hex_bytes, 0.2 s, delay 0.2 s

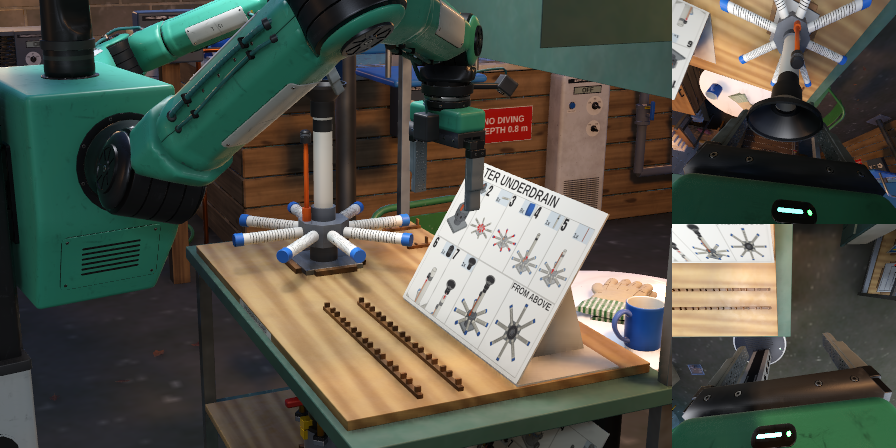R 148 342 1327, 0 100 0, 52 0 -85, 110. L -28 294 2029, 39 88 27, -55 -1 83, 97. Base. Camera 698, 0 28 96, 100 1 0

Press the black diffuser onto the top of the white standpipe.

8048028028008008000007FF80381480080080035E800800800
